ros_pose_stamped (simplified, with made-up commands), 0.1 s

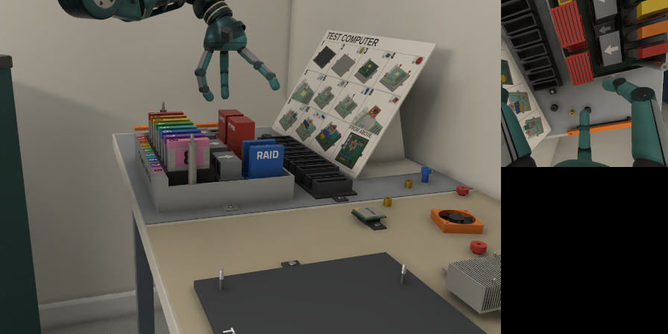R 423 -203 137, -9 -9 -99, 4 99 -9, 115, tips 0 -116 131, 35 20 153, -35 20 152. Base. Camera -569 -655 331, 88 35 -32, 37 -93 3
pose: {position: {x: 0.4230, y: -0.2031, z: 0.1368}, orientation: {x: -0.023, y: -0.998, z: 0.045, w: 0.045}}
gripper: {position: 0.1147}
thumb: {thumb_x: 0.0000, thumb_y: -0.1160, thumb_z: 0.1310}
index: {index_x: 0.0350, index_y: 0.0202, index_z: 0.1527}
middle: {middle_x: -0.0351, middle_y: 0.0203, middle_z: 0.1522}
base: {forward: 0.0000, left: 0.0000, turn_left: 0.000}

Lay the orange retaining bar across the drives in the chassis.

pose: {position: {x: 0.4611, y: -0.1706, z: 0.1369}, orientation: {x: 0.141, y: -0.989, z: 0.027, w: 0.038}}
thumb: {thumb_x: 0.0000, thumb_y: -0.1163, thumb_z: 0.1317}
index: {index_x: 0.0354, index_y: 0.0207, index_z: 0.1530}
middle: {middle_x: -0.0350, middle_y: 0.0201, middle_z: 0.1531}
